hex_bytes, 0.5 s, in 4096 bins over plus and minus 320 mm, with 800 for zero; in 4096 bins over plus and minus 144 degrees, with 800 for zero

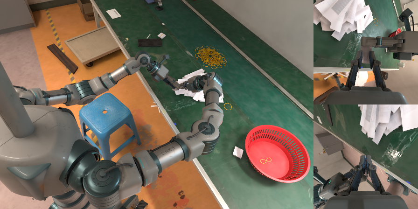R 164 844 776, -48 71 52, 39 70 -60, 1. L 123 827 761, 75 64 -17, 49 -71 -51, 19. Base. Camera 958, 3 79 61, 100 -4 0

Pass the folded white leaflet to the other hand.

8007FD804800800800FFF80080080080080080074F800800800
